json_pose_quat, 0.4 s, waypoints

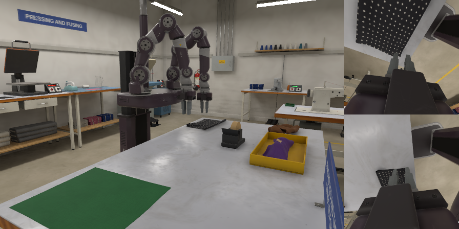R 280 -58 955, 2 0 -100, -100 -1 -2, 20. L 269 215 921, 2 0 -100, -97 -24 -2, 20. Base. Camera 910 -1234 1195, -52 84 -19, 85 52 0
{"right": {"position": [0.280, -0.058, 0.955], "rotation": [0.005, -0.709, 0.705, -0.005], "gripper": 0.020}, "left": {"position": [0.269, 0.215, 0.921], "rotation": [0.006, -0.788, 0.615, -0.009], "gripper": 0.020}, "base": [0.000, 0.000, 0.000]}

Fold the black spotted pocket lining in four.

{"right": {"position": [0.312, -0.121, 0.969], "rotation": [0.000, -0.709, 0.705, -0.003]}, "left": {"position": [0.283, 0.218, 0.933], "rotation": [0.006, -0.858, 0.514, -0.008], "gripper": 0.037}}
